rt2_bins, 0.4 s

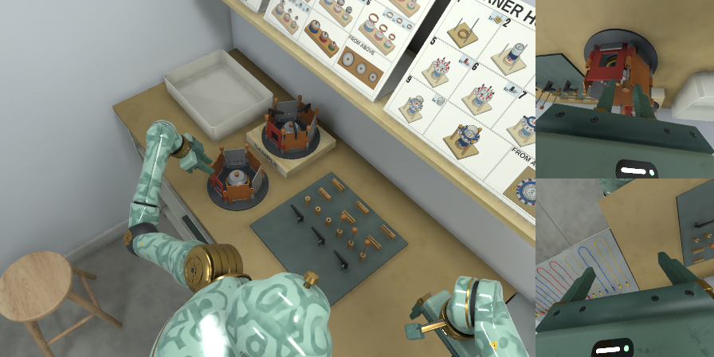R 402 -89 323, 0 0 -100, 0 100 0, 110. L 206 672 121, 53 -11 -84, 21 98 1, 30. Base. Camera 21 -150 1169, 25 53 -81, 90 -45 -1

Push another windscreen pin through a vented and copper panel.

0 128 128 128 128 128 128 0 137 117 157 128 128 128 184 128 128 128
